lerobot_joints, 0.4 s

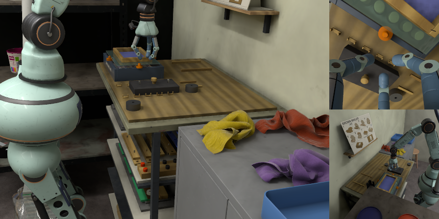R joints -17 15 118 -2 43 16, 396 123 127, 0 1 -100, 100 4 0, 33, tips 0 -26 146, 21 12 145, -20 11 145. Torso joints 315. Base. Camera -3 -1356 495, 29 88 -37, 95 -30 3
{"j1.pos": -17.1, "j2.pos": 14.7, "j3.pos": 117.8, "j4.pos": -1.5, "j5.pos": 42.8, "j6.pos": 15.9, "grip.pos": 23, "thumb_x.pos": 0.0, "thumb_y.pos": -26.4, "thumb_z.pos": 145.8, "index_x.pos": 20.7, "index_y.pos": 11.5, "index_z.pos": 145.1, "middle_x.pos": -20.1, "middle_y.pos": 11.2, "middle_z.pos": 145.3, "t1.pos": 315.0, "forward.pos": 0.0, "left.pos": 0.0, "turn_left.pos": 0.0}

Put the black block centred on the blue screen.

{"j1.pos": -4.1, "j2.pos": 14.6, "j3.pos": 121.1, "j4.pos": -0.6, "j5.pos": 39.3, "j6.pos": 1.1, "grip.pos": 30, "thumb_x.pos": 0.0, "thumb_y.pos": -28.7, "thumb_z.pos": 146.3, "index_x.pos": 25.4, "index_y.pos": 14.5, "index_z.pos": 146.6, "middle_x.pos": -25.1, "middle_y.pos": 14.3, "middle_z.pos": 146.8, "t1.pos": 315.0, "forward.pos": 0.0, "left.pos": 0.0, "turn_left.pos": 0.0}
